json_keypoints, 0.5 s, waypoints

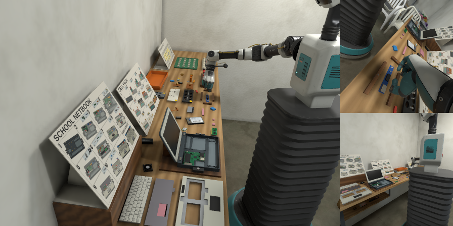R 331 -548 55, 10 -2 -99, 21 98 0, 15, tips 18 26 106, 17 67 107, 6 43 74, -10 40 66, -21 39 59. Base. Camera 825 1033 810, -12 -86 -50, -99 12 3
{"arm": {"points": [319.0, -545.8, 174.5, 327.9, -565.1, 55.1, 335.1, -531.3, 55.2], "thumb": [17.5, 25.8, 105.9], "index": [17.4, 67.3, 107.3], "middle": [6.1, 43.5, 74.4], "ring": [-10.4, 40.1, 66.0], "little": [-21.1, 38.9, 59.3]}, "base": [0.0, 0.0, 0.000]}

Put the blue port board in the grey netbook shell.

{"arm": {"points": [321.5, -544.0, 122.3, 330.4, -563.3, 2.9, 337.6, -529.8, 3.0], "thumb": [17.6, 25.8, 105.9], "middle": [6.1, 43.6, 74.5], "ring": [-10.6, 40.2, 66.1], "little": [-20.7, 38.9, 59.4]}}
